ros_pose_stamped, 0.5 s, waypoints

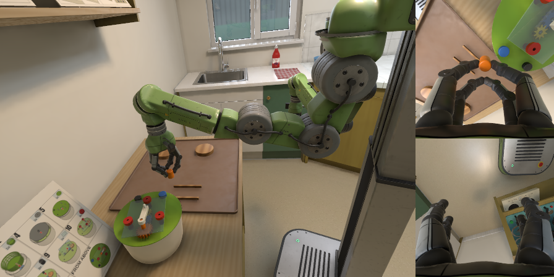R 251 -385 35, 0 0 -100, 0 100 0, 126, tips 18 -74 147, 18 74 147, -18 74 147, -18 -74 147. L 558 359 196, 0 -1 -100, 45 90 0, 15, tips 18 16 146, 18 -15 146, -18 -6 146, -18 4 146. Base. Camera 101 813 647, 45 -74 -49, -88 -46 -12
right_pose: {position: {x: 0.2514, y: -0.3849, z: 0.0345}, orientation: {x: 0.000, y: -1.000, z: -0.001, w: 0.000}}
right_gripper: {position: 0.1261}
right_thumb: {thumb_x: 0.0184, thumb_y: -0.0739, thumb_z: 0.1467}
right_index: {index_x: 0.0184, index_y: 0.0737, index_z: 0.1467}
right_middle: {middle_x: -0.0184, middle_y: 0.0737, middle_z: 0.1467}
right_ring: {ring_x: -0.0184, ring_y: -0.0737, ring_z: 0.1467}
left_pose: {position: {x: 0.5577, y: 0.3590, z: 0.1957}, orientation: {x: 0.229, y: 0.973, z: -0.002, w: 0.002}}
left_gripper: {position: 0.0151}
left_thumb: {thumb_x: 0.0184, thumb_y: 0.0156, thumb_z: 0.1462}
left_index: {index_x: 0.0184, index_y: -0.0154, index_z: 0.1462}
left_middle: {middle_x: -0.0184, middle_y: -0.0056, middle_z: 0.1457}
left_ring: {ring_x: -0.0184, ring_y: 0.0041, ring_z: 0.1458}
base: {forward: 0.0000, left: 0.0000, turn_left: 0.000}

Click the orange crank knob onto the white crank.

right_pose: {position: {x: 0.2514, y: -0.3845, z: 0.0347}, orientation: {x: 0.000, y: -1.000, z: 0.000, w: 0.001}}
right_index: {index_x: 0.0184, index_y: 0.0736, index_z: 0.1467}
right_middle: {middle_x: -0.0184, middle_y: 0.0736, middle_z: 0.1467}
right_ring: {ring_x: -0.0184, ring_y: -0.0736, ring_z: 0.1467}
left_pose: {position: {x: 0.5664, y: 0.4811, z: 0.2190}, orientation: {x: 0.229, y: 0.974, z: 0.002, w: 0.003}}
left_gripper: {position: 0.0002}
left_thumb: {thumb_x: 0.0184, thumb_y: -0.0049, thumb_z: 0.1365}
left_index: {index_x: 0.0184, index_y: 0.0131, index_z: 0.1314}
left_middle: {middle_x: -0.0184, middle_y: 0.0212, middle_z: 0.1298}
left_ring: {ring_x: -0.0184, ring_y: -0.0227, ring_z: 0.1289}
base: {forward: 0.0001, left: -0.0001, turn_left: 0.000}
